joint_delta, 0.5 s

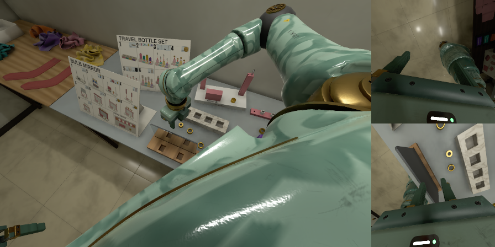R joints 87 46 -109 126 95 -85 93, 340 -167 189, 3 4 -100, 26 -96 -3, 38. L joints -38 81 18 131 96 -91 66, 271 398 187, 0 0 -100, 0 -100 0, 110. Torso joints 438. Base. Head -35 60. Camera 91 -38 658, 41 -29 -87, -57 -82 0

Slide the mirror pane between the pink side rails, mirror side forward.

R496420493497525471432500 L500499500500500500499500 B500500500
